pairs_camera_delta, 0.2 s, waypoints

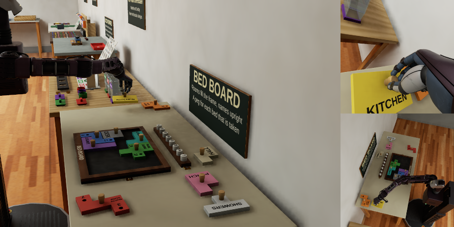R -256 -121 2083, 0 95 32, 54 -27 80, 11, tips 13 29 106, 20 53 105, 2 52 103, -8 34 53, -17 33 49. Base. Camera 641, 0 -95 -32

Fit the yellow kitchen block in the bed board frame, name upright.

position x=+0 y=-1 z=-42 rotation rx=-0.1 ry=+5.9 rz=+2.0 grip=-11 thumb thumb_x=+1 thumb_y=+18 thumb_z=-6 index index_x=-1 index_y=-9 index_z=-3 middle middle_x=+1 middle_y=-9 middle_z=-4 ring ring_x=+0 ring_y=+0 ring_z=+0 little little_x=+0 little_y=+0 little_z=+0 | base forward=+0 left=+0 turn_left=+0.0
